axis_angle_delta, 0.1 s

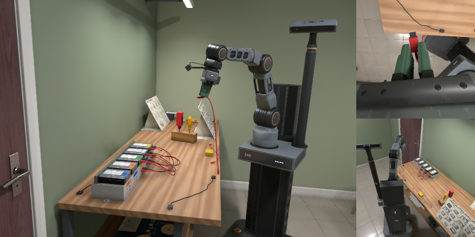R 525 -150 465, 16 -18 -97, -77 -64 -1, 11. Base. Camera 1588 451 598, -80 -56 -20, -58 82 3

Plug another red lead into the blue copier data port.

position: 0.1 0.1 0.0; gripper: 0.0
base: 6.1 0.3 6.5
